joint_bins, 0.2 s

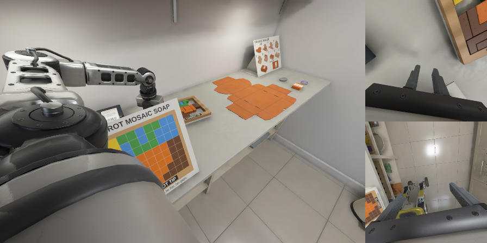R joints -17 136 40 104 -45 91 -142, 367 -255 392, 0 0 -100, 0 -100 0, 110. L joints 70 96 -89 98 -91 71 35, 316 532 76, 1 0 -100, 55 -84 0, 30. Torso joints 480. Base. Head 49 42. Camera 97 63 499, 49 56 -67, 75 -66 0

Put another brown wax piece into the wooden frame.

127 129 128 127 128 128 128 255 128 128 128 128 128 128 128 69 128 106 128 142 128 128
